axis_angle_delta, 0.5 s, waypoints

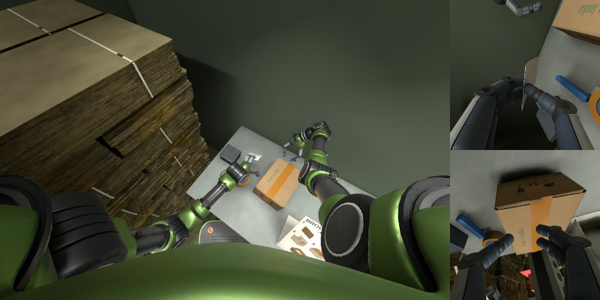R 534 -400 203, -43 24 -87, -66 -74 12, 35, tips 0 -26 145, 12 25 147, -12 25 147. L 495 -156 253, 79 -47 -39, -43 3 -90, 0, tips 0 6 143, 12 -7 146, -12 -6 146. Base. Head 0 60. Camera 102 -2 1038, 50 0 -87, 0 -100 0

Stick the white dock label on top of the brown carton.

right position: 0.0 0.0 0.0; rotation: 0.19 -0.07 0.98 0.3; gripper: 3.5; thumb: 0.0 0.0 0.0; index: 0.0 0.0 0.0; middle: 0.0 0.0 0.0
left position: -6.0 -14.8 -1.4; rotation: 0.66 0.23 -0.72 19.4; gripper: 0.1; thumb: 0.0 -0.9 -0.3; index: 0.0 1.1 -0.5; middle: 0.0 1.2 -0.6
base: 0.0 0.0 0.0
